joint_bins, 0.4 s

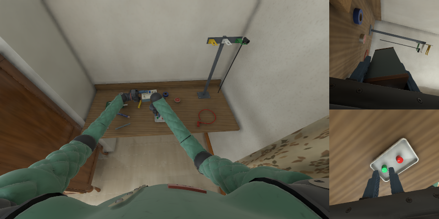R joints 21 1 -31 85 11 -101 58, 744 18 49, 0 0 -100, -45 -89 0, 22. L joints 35 19 -34 52 128 -70 -15, 912 100 131, 12 -99 0, -1 0 100, 58. Torso joints 945. Camera 163 -3 898, 60 -4 -80, -6 -100 0

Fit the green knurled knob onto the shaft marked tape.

128 128 128 127 128 129 128 51 128 128 128 128 128 128 128 113 128
